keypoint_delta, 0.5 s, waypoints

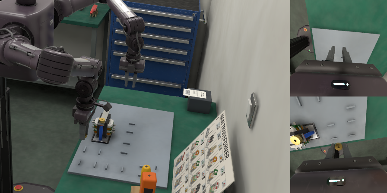R -134 875 1329, 0 100 0, -20 0 -98, 25. L 27 828 1716, 0 100 0, 99 0 -11, 24. Base. Camera 975, 5 46 89, 99 -12 0

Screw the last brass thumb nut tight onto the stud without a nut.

R521471560468500484532500515 L500501500
